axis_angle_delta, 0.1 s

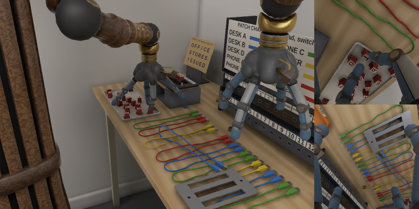R 359 -499 217, 0 0 -100, 0 100 0, 195, tips 0 -110 179, 109 0 179, 0 109 179, -109 0 179. L 450 20 56, 0 0 -100, -49 -87 0, 22, tips 0 21 179, 144 0 159, 0 -21 179, -146 0 158. Camera -273 -792 550, 62 66 -42, 73 -69 0

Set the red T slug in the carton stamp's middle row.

right position: 0.0 0.0 0.0; rotation: -0.85 -0.52 -0.03 0.1; thumb: 0.0 0.0 0.0; middle: 0.0 0.0 0.0
left position: 0.2 0.0 -1.5; thumb: 0.0 0.0 0.0; index: 0.3 0.0 -0.2; middle: 0.0 0.0 0.0; ring: 0.1 0.0 0.1
